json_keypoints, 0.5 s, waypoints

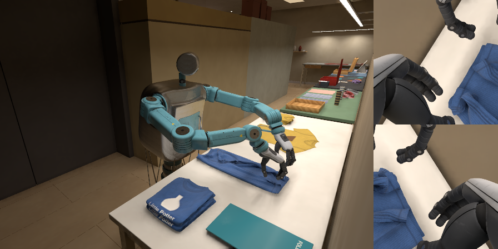R 669 -78 882, 0 0 -100, 91 42 0, 35, tips 15 22 124, 21 72 125, 4 72 125. L 670 67 883, 0 0 -100, -90 43 0, 35, tips 15 -22 124, 21 -72 125, 4 -72 125. Base. Camera 896 -934 1413, -60 73 -34, 78 63 -1
{"right": {"points": [669.0, -77.5, 1002.4, 643.9, -89.3, 882.4, 694.1, -66.0, 882.4], "thumb": [14.7, 21.7, 123.9], "index": [21.2, 72.4, 125.0], "middle": [4.1, 71.7, 125.1]}, "left": {"points": [669.3, 66.6, 1002.9, 644.7, 78.9, 882.8, 694.6, 55.4, 882.9], "thumb": [15.0, -21.7, 124.2], "index": [20.9, -71.8, 125.1], "middle": [4.5, -71.8, 125.0]}, "base": [0.0, 0.0, 0.000]}

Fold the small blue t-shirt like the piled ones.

{"right": {"points": [688.4, -62.8, 946.9, 663.2, -74.7, 826.9, 713.6, -51.2, 826.9], "thumb": [14.5, 21.7, 123.8], "index": [20.8, 73.1, 125.5], "middle": [4.1, 71.9, 125.1]}, "left": {"points": [691.8, 50.8, 947.3, 667.4, 63.1, 827.3, 717.1, 39.7, 827.4], "thumb": [15.0, -21.8, 124.2], "index": [20.9, -71.6, 125.0], "middle": [4.5, -71.6, 125.0]}}
